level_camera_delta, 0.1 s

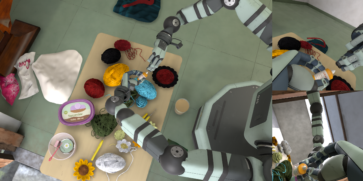R 58 983 426, -56 62 -55, -3 -69 -73, 8, tips 13 28 104, 21 48 105, 6 50 105, -9 36 47. L 22 1009 395, 83 44 36, 49 -25 -83, 15, tips 12 -26 104, 20 -51 105, 5 -54 105, -9 -36 47. Camera 1424, 0 95 31, 100 0 0

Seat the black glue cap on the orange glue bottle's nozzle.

R502502500497501504492t501511497i499494498m500495498r500499500 L500499500507497490486t503477491i498508497m499513494r500500500
